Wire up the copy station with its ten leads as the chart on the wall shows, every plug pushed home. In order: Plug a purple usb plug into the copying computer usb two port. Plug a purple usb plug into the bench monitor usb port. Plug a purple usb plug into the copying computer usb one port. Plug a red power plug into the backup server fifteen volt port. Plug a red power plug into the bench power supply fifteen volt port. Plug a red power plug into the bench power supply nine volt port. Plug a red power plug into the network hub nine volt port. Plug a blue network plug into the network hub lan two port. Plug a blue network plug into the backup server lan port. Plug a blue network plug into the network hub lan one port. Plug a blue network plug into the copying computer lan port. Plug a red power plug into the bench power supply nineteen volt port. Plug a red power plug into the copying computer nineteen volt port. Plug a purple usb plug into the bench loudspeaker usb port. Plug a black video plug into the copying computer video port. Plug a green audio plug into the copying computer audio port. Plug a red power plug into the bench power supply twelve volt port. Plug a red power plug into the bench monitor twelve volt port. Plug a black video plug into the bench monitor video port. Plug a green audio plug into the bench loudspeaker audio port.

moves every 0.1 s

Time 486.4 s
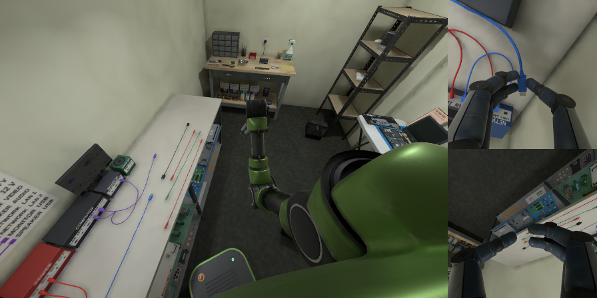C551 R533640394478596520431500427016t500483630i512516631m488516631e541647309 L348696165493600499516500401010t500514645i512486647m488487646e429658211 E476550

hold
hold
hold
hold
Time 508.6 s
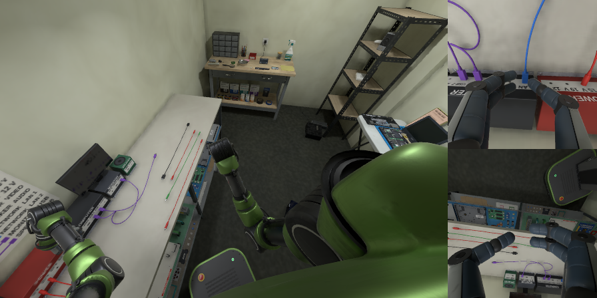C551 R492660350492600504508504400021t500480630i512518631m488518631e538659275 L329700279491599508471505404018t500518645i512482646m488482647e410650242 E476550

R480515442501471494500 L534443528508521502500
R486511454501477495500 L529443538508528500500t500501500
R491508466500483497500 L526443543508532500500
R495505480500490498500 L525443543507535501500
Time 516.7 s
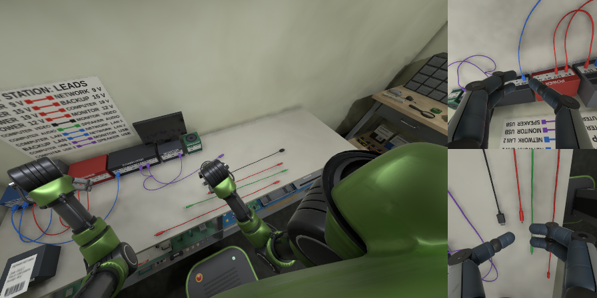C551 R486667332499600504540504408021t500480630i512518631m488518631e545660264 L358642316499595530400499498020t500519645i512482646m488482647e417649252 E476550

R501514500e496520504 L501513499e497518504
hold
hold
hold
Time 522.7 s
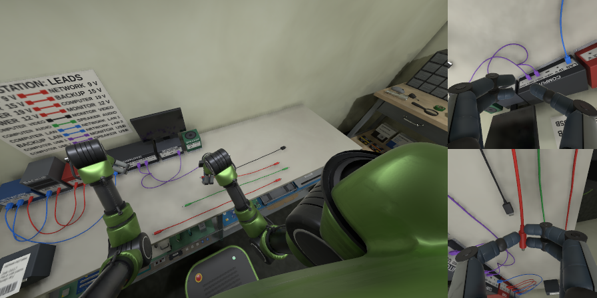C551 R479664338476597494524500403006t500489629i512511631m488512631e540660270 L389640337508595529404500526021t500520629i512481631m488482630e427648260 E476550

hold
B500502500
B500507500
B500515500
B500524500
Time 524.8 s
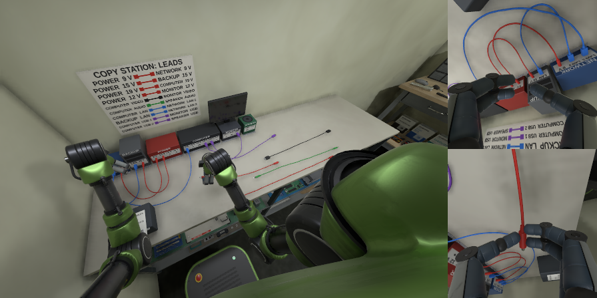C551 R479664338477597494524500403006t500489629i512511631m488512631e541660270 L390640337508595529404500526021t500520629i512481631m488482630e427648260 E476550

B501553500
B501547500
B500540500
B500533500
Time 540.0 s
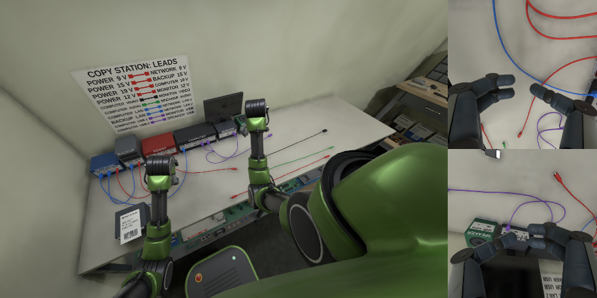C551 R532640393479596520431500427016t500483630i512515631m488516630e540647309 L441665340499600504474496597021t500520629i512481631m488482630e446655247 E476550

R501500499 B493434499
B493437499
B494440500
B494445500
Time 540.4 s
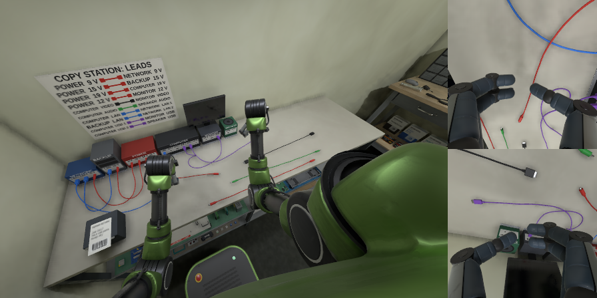C551 R531640393478596520431500427016t500483630i512515631m488516630e536647307 L440665340499600504474496597021t500520629i512481631m488482630e442655246 E476550

B495452500
B496461500
B497470500
B498480500
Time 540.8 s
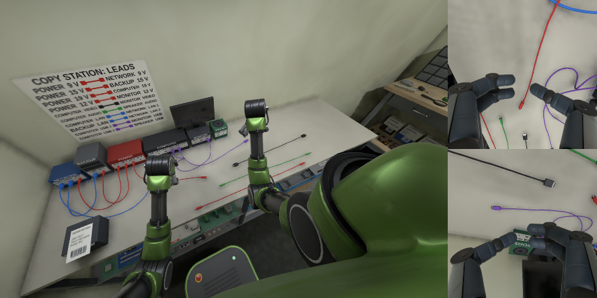C551 R531640393478596520431500427016t500483630i512515631m488516630e537647308 L440665339499600504474496597021t500520629i512481631m488482630e443655246 E476550

B499491499
B500498492
B500500476
B500500458
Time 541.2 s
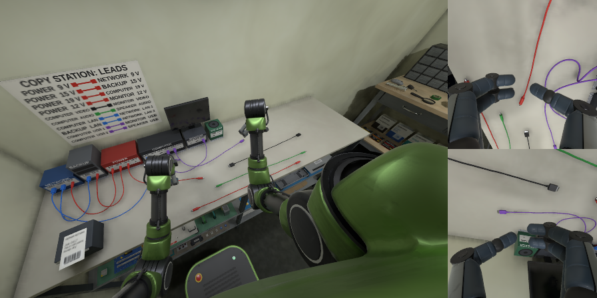C551 R532640393479596520431500427016t500483630i512515631m488516630e539647309 L441665340500600504474496596021t500520629i512481631m488482630e446655246 E476550

B500500445
B500500440
B500500443
B500500453
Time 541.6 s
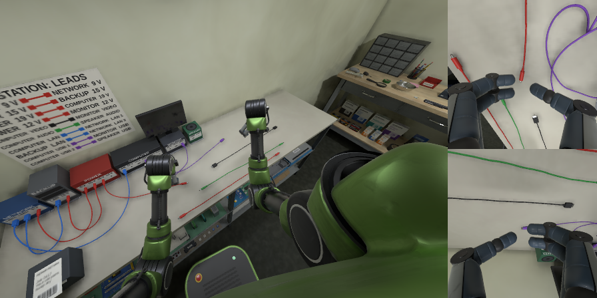C551 R532640393478596520431500427016t500483630i512515631m488516630e538647309 L440665339499600504474496597021t500520629i512481631m488482630e444655245 E476550

B500500470
hold
hold
hold
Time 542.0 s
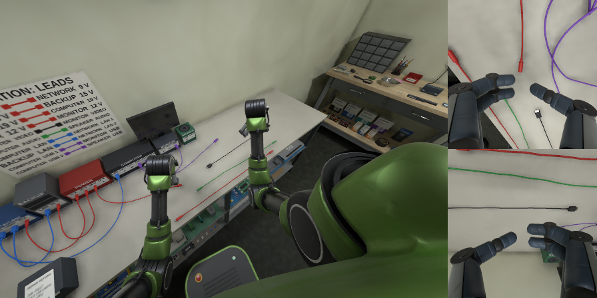C551 R532640393478596520431500427016t500483630i512515631m488516630e540647309 L440665340499600504474496597021t500520629i512481631m488482630e445655247 E476550

hold
hold
hold
Rt500495505i500505505m500504505
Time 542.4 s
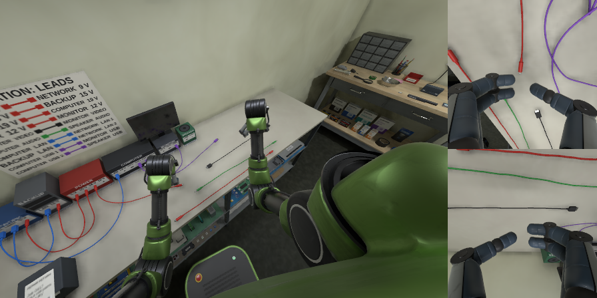C551 R532640393479596520431500427016t500483630i512515631m488516630e540647309 L440665340499600504474496597021t500520629i512481631m488482630e445655247 E476550

Rt500479514i500520514m500520514
Rt500458518i500542518m500541518
Rt500451512i500550512m500549512
Ri500536504m500536504
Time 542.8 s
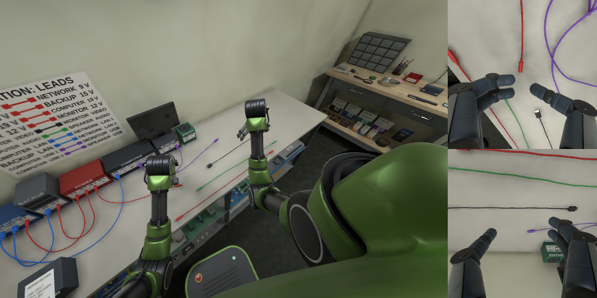C551 R532640393479596520431500427102t500440648i512559650m488559649e540647309 L440665340499600504474496597021t500520629i512481631m488482630e445655247 E476550

Rt500478498i500523498m500522498
Rm500510498
Ri500505498
Rt500501499i500499499m500499499 L499500499
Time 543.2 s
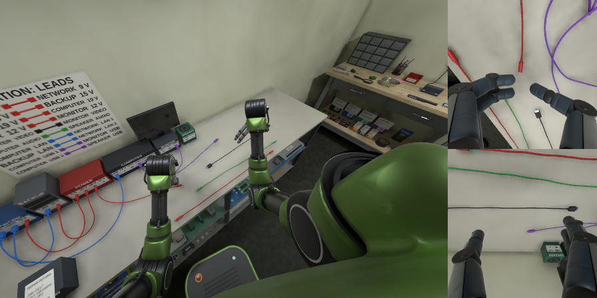C551 R532640393479596520431500427126t500425646i512573647m488573647e540647309 L440665340499600504474496597021t500520629i512481631m488482630e445655247 E476550

Rt500510499i500489499m500489499 L499508499
Rt500511500i500489500 L498519499500501500500
Rt500511500i500489500m500489500 L498533498
Rt500511500i500489500m500489500 L497542498
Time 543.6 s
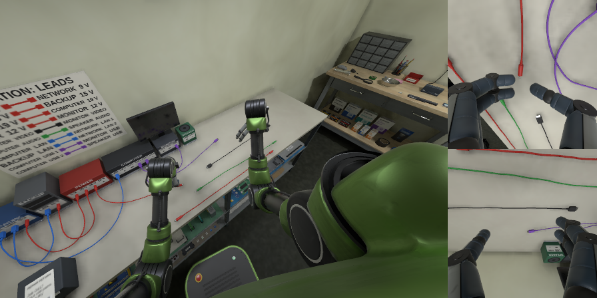C551 R532640393479596520431500427107t500437646i512561647m488561647e540647309 L440672340499600503475497597021t500520629i512481631m488482630e445656245 E476550

Rt500511500i500489500m500488500 L497546498500501500500
Rt500511500i500489500m500489500 L498544498
Rt500511500i500489500m500489500 L499536498
Rt500511500i500489500m500488500 L500527498
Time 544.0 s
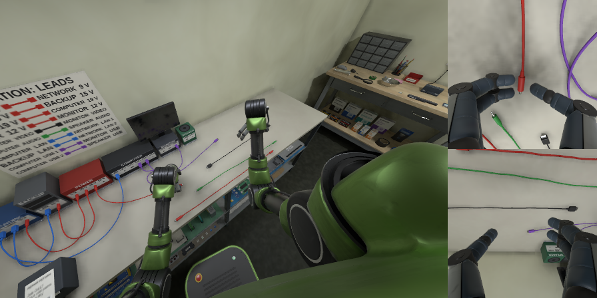C551 R532640393479596520431500427080t500451646i512548647m488547647e540647309 L439685339499600503476497597021t500520629i512481631m488482630e445658239 E476550

Rt500511500i500489500m500488500 L500518498
Rt500511500i500489500m500488500 L500511498
Rt500511500i500488500m500488500 L500505499
Rt500512500i500488500m500488500
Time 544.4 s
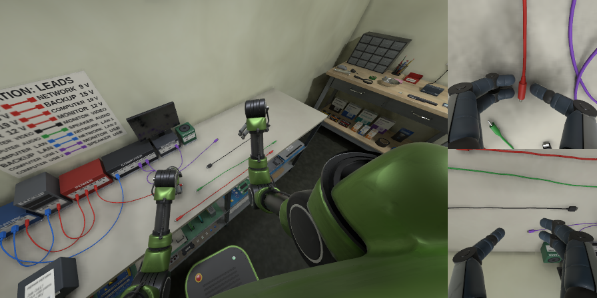C551 R532640393479596520431500427054t500463646i512535647m488533647e540647309 L439689339499600503476497597021t500519629i512481630m488482630e445658237 E476550

Rt500512500i500488500m500488500
Rt500504499i500498499m500498499
Rt500514496i500489497m500489497
Rt500505500i500495500m500496500 Lt500500501
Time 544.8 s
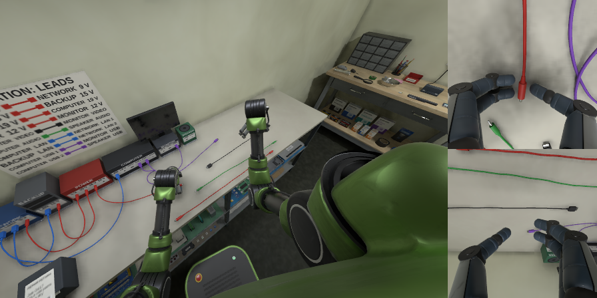C551 R532640393479596520431500427038t500472645i512528646m488526646e540647309 L439689339499600503476497597021t500519629i512481630m488482630e445658237 E476550

Rt500515496i500488498m500489498
Rt500499501i500500501m500501501
Rt500498501i500501501 Lt500495500i500505500m500505500
Ri500503501
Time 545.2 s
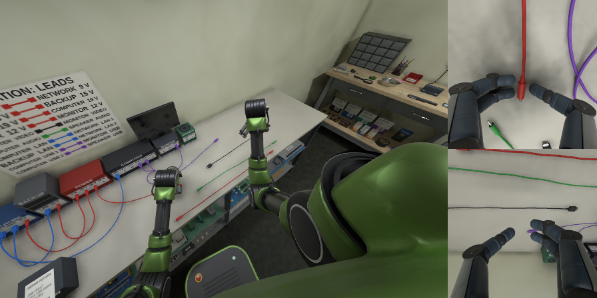C551 R532640393479596520431500427025t500479644i512521646m488521646e540647309 L439689339499600504476496597019t500518629i512482631m488482630e445658237 E476550

Rm500502501 Lt500495500i500505500m500505500
Lt500495500i500505500m500505500
Lt500496500i500505500m500505500
Lt500496500i500505500m500505500
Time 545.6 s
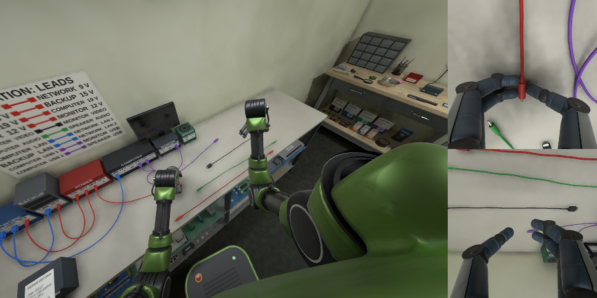C551 R532640393479596520431500427029t500477645i512522646m488523647e540647309 L439689339499600503476496597008t500513629i512488631m488488631e445658237 E476550

Lt500500501i500501500m500501500
Lt500498499i500501499m500501499
Lt500496497i500502498m500503498
Li500503498
Lt500495498i500504498m500504498
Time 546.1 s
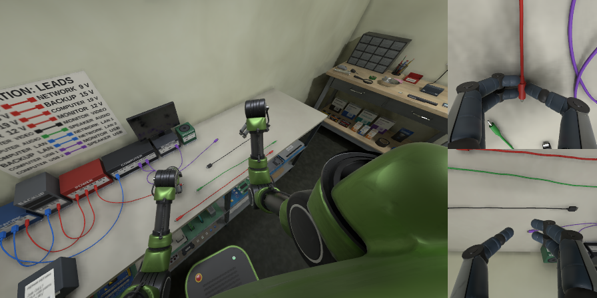C551 R532640393479596520431500427029t500477645i512522646m488523647e540647309 L439689339499600503476497597007t500512629i512488631m488488631e445658237 E476550

hold
hold
L499493499501500500500
L498485500501500499500
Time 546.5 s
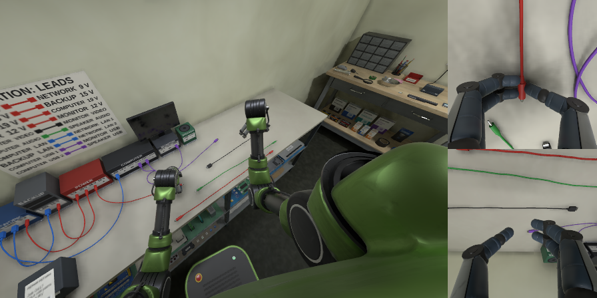C551 R532640393479596520431500427029t500477645i512522646m488523647e540647309 L439689339499600503476497597006t500511629i512489630m488489631e445658237 E476550

L494473503503499497500
L488464507505497494500
L478457512508495490500
L467455518511494488500
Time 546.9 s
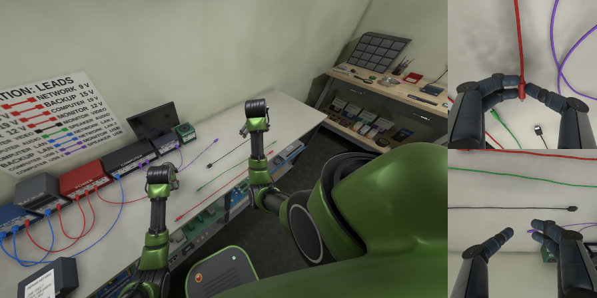C551 R532640393479596520431500427029t500477645i512522646m488523647e540647309 L437681341503600507474494596006t500511629i512489631m488488631e444657240 E476550

L456459525512492491500
L449466531512491495500
L443473534511490500500
L441478535509490504500
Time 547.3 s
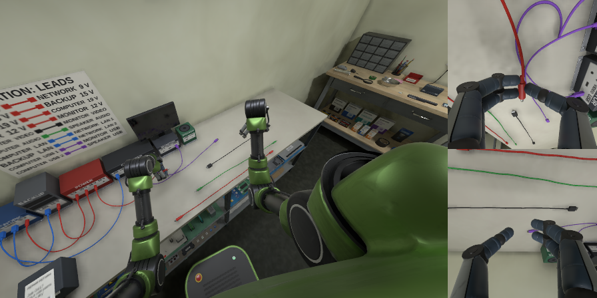C551 R532640393479596520431500427029t500477645i512522646m488523647e540647309 L422667351511597522463484592006t500511629i512489631m488488631e439655248 E476550

L439482534507489507500
L438485533506489510500
L438488531505489511500
L440491528504490512500
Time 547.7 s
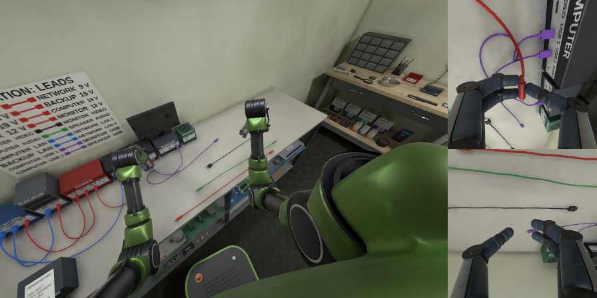C551 R532640393479596520431500427029t500477645i512522646m488523647e540647308 L402662363500596529455474585006t500511629i512489631m488488631e433650257 E476550

L447496525503491512500
L456501521501492512500
L469506516500494510500
L480509511499496508500
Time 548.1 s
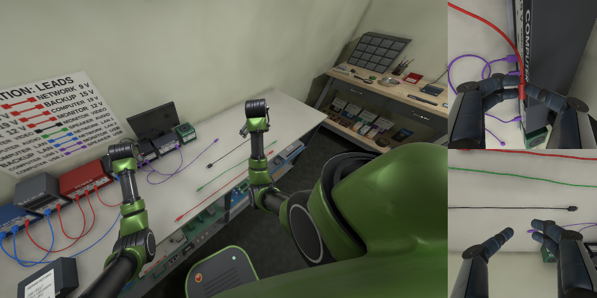C551 R532640393479596520431500427029t500477645i512522646m488523647e540647308 L386662371486594530451467580006t500511629i512489631m488489631e429646263 E476550

L489510507499497506500
L494509504
L497508502
L498508501
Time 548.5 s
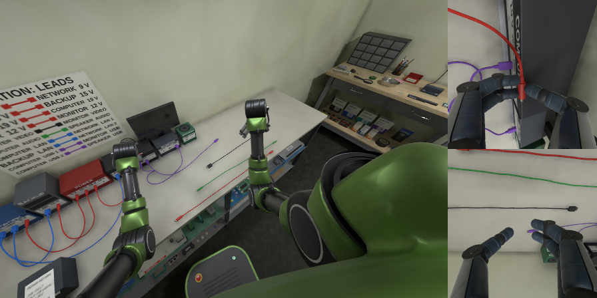C551 R532640393479596520431500427029t500477645i512522646m488523647e540647308 L383665373480594528450465579006t500511629i512489630m488488631e429645265 E476550

L499509501
L499510501
L499510501
hold
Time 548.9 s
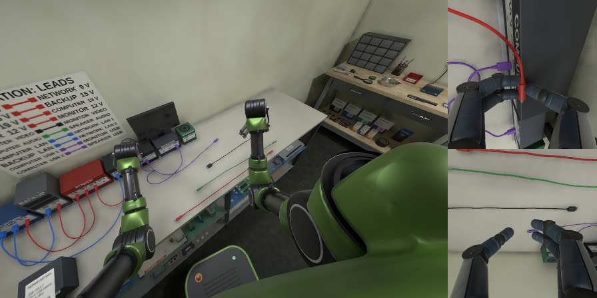C551 R532640393478596520431500427029t500477645i512522646m488523647e540648309 L382666374480593529450464579006t500511629i512489629m488489630e429645266 E476550

hold
hold
L502498494499498499500t500493496i500505499m500505499
L505489487499494499500t500491495i500507498m500506498
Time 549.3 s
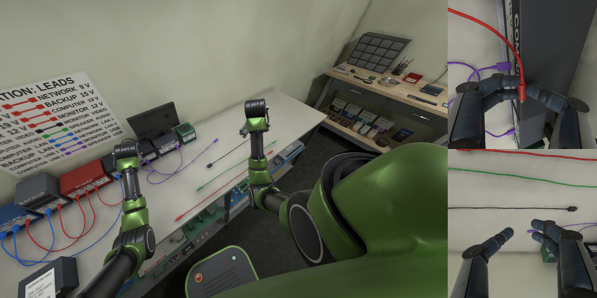C551 R531640394479596520431500427029t500477645i512522646m488523647e539647309 L382666374480594529450465579006t500511628i512489630m488489630e429645266 E476550

L507487477499487498500m500507498
L509487469499479496500m500507497
L508492464499472494500
L505498463499467493500
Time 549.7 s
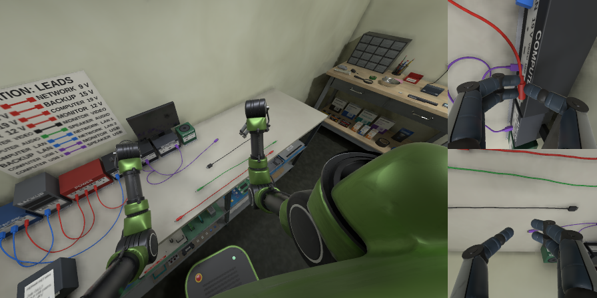C551 R532640393479596520431500427029t500477645i512522646m488523647e540647308 L385663365478595524434468568005t500510628i512489631m488489631e432647262 E476550

L501502465500464492500
L498504468501462491500
L496504470502462491500
L495503472503462492500
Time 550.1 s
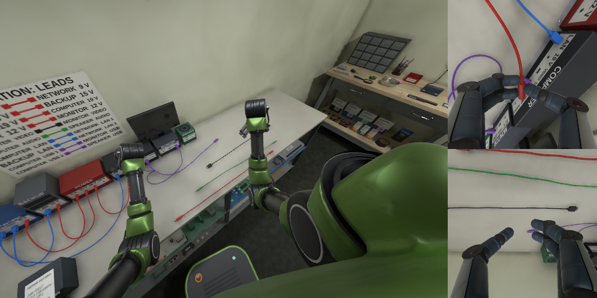C551 R532640393479596520431500427029t500477645i512522646m488523647e540647308 L385664354480597516410475536005t500510628i512489631m488489631e433648262 E476550

L494502474504462492500
L493502475504461493500
L491502478504461494500
L490503480504462496500
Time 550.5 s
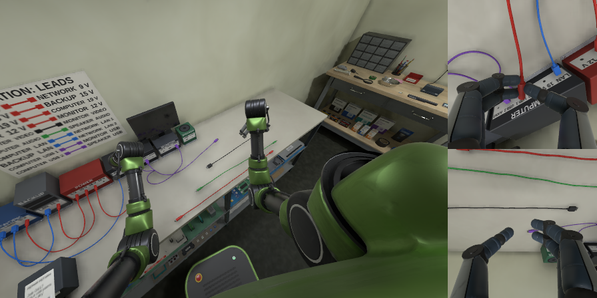C551 R532640393479596520431500427029t500477645i512522646m488523647e540647309 L383665346482597513402482494005t500510628i512489631m488489631e432647264 E476550

L488506483503462497500
L485511488501463498500
L481521498496469498500
L478531508491478497500
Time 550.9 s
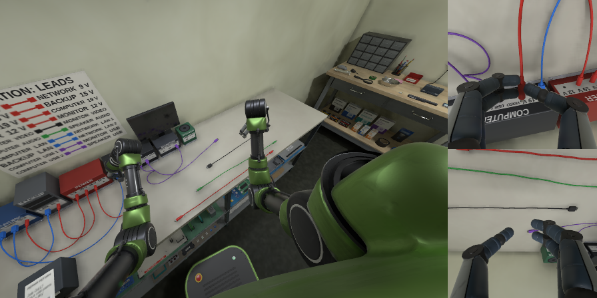C551 R532640393479596520431500427029t500477645i512522646m488523647e540647309 L378668342480598507412485455005t500510628i512489631m488489631e429643268 E476550

L479535515489487495500
L481533516490494495500
L486524513494498496500
L490516509
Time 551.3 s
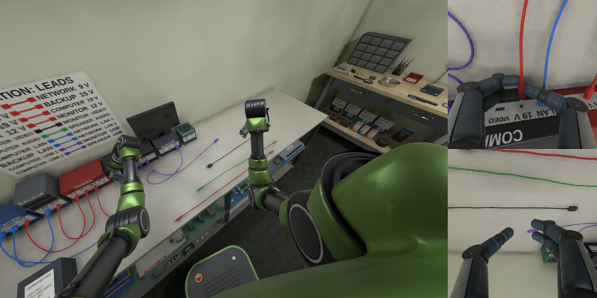C551 R532640393479596520431500427029t500477645i512522646m488523647e540647308 L372678346485599494417484447005t500510628i512489631m488489631e424634278 E476550

L495508505499500499500
hold
hold
hold
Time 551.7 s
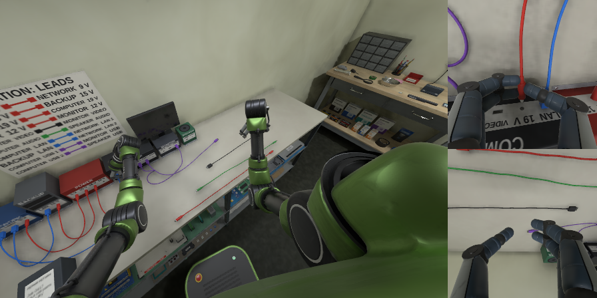C551 R532640393479596520431500427029t500477645i512522646m488523647e540647308 L370681349486599492417484447005t500510628i512489631m488489631e422631281 E476550

hold
L498497501498500499500
L497496503497500498500
L496495504497500497500
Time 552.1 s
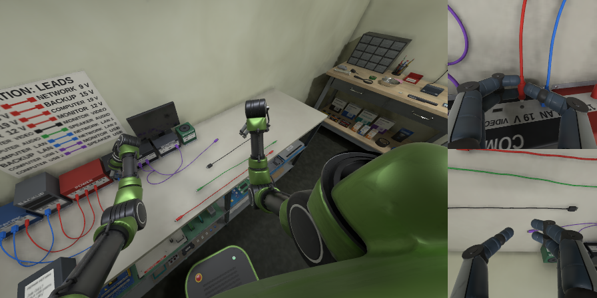C551 R532640393479596520431500427029t500477645i512522646m488523647e540647308 L370681350487599490416484447005t500510628i512489631m488489631e422630282 E476550

L496497504498500498500
L496498504
L496499503
L497499503
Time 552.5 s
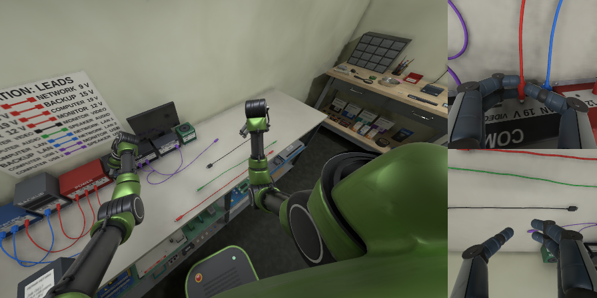C551 R532640393479596520431500427029t500477645i512522646m488523647e540647308 L369680351489599489416484448005t500510628i512489631m488489631e420626285 E476550

L497499503
L497499503
L497499503
L497499503
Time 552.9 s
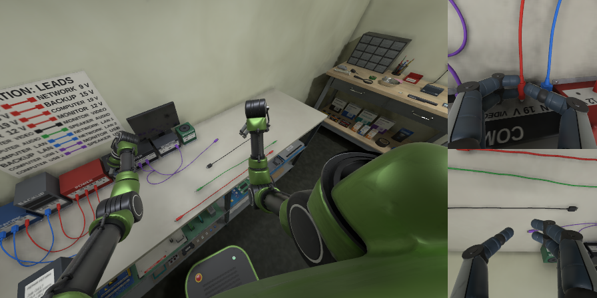C551 R532640393479596520431500427029t500477645i512522646m488523647e540647308 L368680352489599488416484448005t500510628i512489631m488489631e419624287 E476550

hold
hold
hold
L497499503t500491494i500509495m500509495
L496499504500501500500t500490493i500510494m500510494
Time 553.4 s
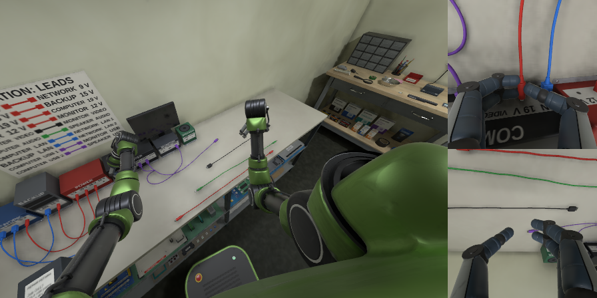C551 R532640393479596520431500427029t500477645i512522646m488523647e540647309 L368681353489599488416484448005t500510628i512489631m488489631e419623287 E476550

L495498505t500489493
L494498506
L493498507
L492498508
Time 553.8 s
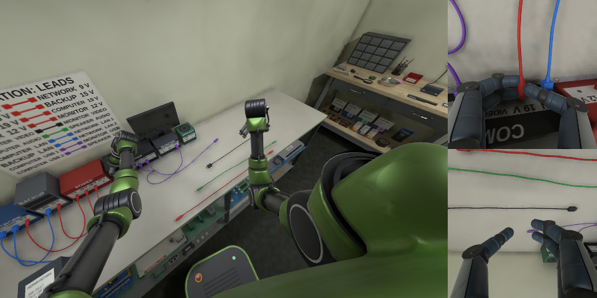C551 R532640394478596520431500427029t500477645i512522646m488523647e539647309 L366681354489599488416484448004t500510627i512488631m488489630e418621289 E476550

hold
hold
L497498502
L500498499
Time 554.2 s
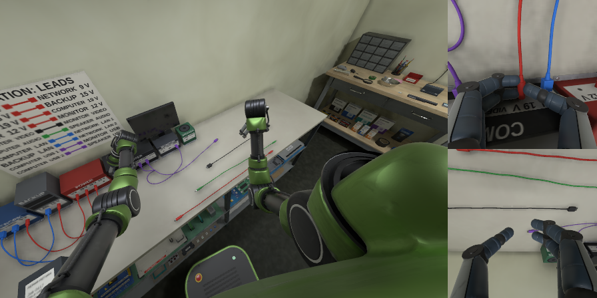C551 R531640394478596520431500427029t500477645i512522646m488523647e539647309 L366681354489599488416484449004t500510627i512488631m488489630e417620290 E476550

hold
hold
hold
hold
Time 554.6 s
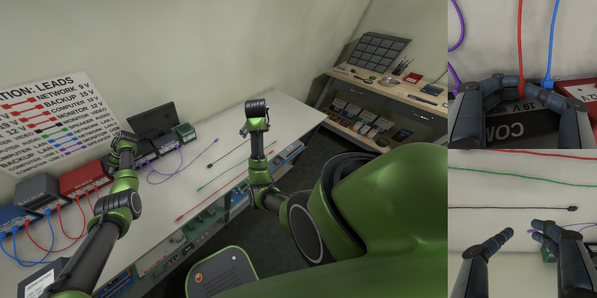C551 R532640393479596520431500427029t500477645i512522646m488523647e540647309 L367681353489599488416484448004t500510627i512489631m488489630e419622288 E476550

L500498499t500490494m500510495
Lt500494496i500507496m500507496
Lt500501500i500500499m500500499
L500498498t500506502i500496500m500496500
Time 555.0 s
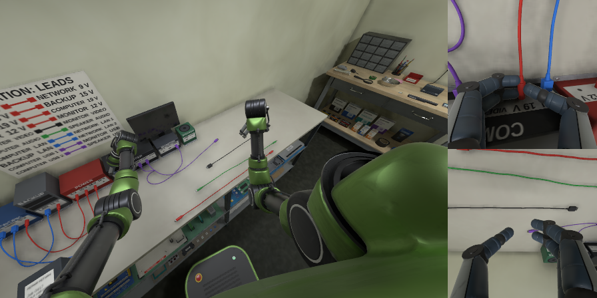C551 R532640393479596520431500427029t500477645i512522646m488523647e540647308 L367681353489599488416484448005t500510628i512488631m488488631e419622288 E476550

Lt500507502i500496500m500496500
L501498498t500507502i500496500m500496500
L501493498501500500500t500504501i500498500m500498500
L502485498501501501500t500501500
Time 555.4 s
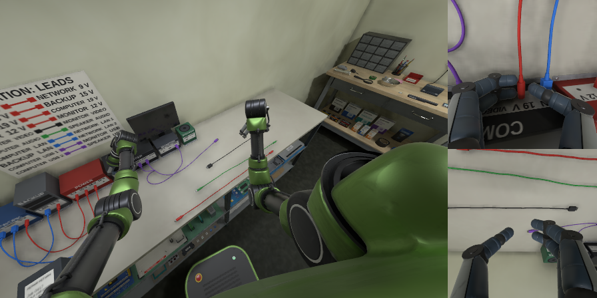C551 R532640393479596520431500427029t500477645i512522646m488523647e540647308 L367680353489599489416484448017t500518630i512484631m488484631e419623287 E476550

L504475496503501502500
L507467494506501504500t500499500
L512461488510500506500
L518459483513501507500
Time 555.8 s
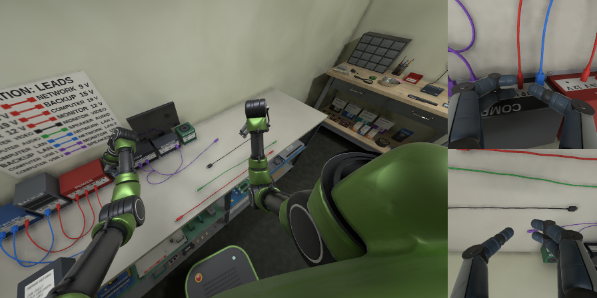C551 R532640393479596520431500427029t500477645i512522646m488523647e540647308 L369671352485599495416484448016t500517629i512484631m488484631e422629283 E476550

L528463483513508505500
L538470487511517502500
L545481497506526499500
L547491507501532496500
